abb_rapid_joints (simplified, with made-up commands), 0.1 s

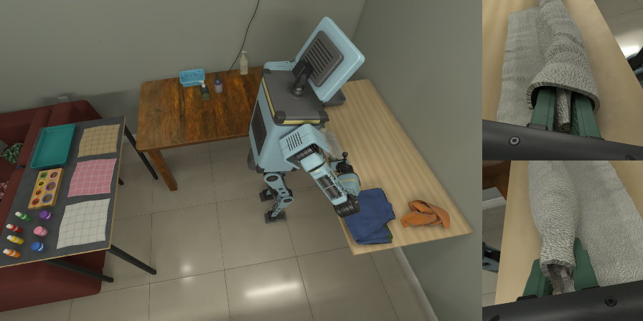R joints 52 49 -86 105 -72 26 -72, 323 -70 824, 0 84 -54, 100 0 1, 19. L joints 95 46 -144 105 31 24 173, 325 136 839, 0 -86 -52, -88 25 -40, 16. Torso joints 505. Base. Camera -349 -890 2207, 5 55 -83, 99 -15 -4
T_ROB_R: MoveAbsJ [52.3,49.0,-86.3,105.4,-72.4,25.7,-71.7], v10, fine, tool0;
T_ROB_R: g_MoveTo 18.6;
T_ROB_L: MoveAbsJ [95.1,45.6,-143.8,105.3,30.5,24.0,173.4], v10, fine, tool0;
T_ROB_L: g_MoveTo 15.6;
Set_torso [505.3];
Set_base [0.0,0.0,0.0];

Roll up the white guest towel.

T_ROB_R: MoveAbsJ [52.3,49.0,-86.2,105.3,-72.4,25.8,-71.8], v10, fine, tool0;
T_ROB_R: g_MoveTo 10.3;
T_ROB_L: MoveAbsJ [96.6,46.3,-145.4,105.6,30.2,25.0,173.6], v80, fine, tool0;
T_ROB_L: g_MoveTo 15.1;
